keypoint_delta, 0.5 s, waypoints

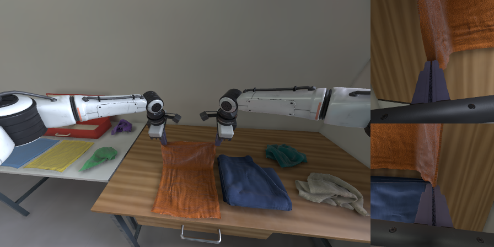R 157 394 457, 3 95 31, 9 -31 95, 2. L -107 409 482, 2 95 32, -8 32 -94, 2. Base. Head 5 32. Camera 1386, 0 53 85, 100 0 0

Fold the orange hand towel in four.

R497532455502493524501493515 L497530459502493522501493512 B500500500
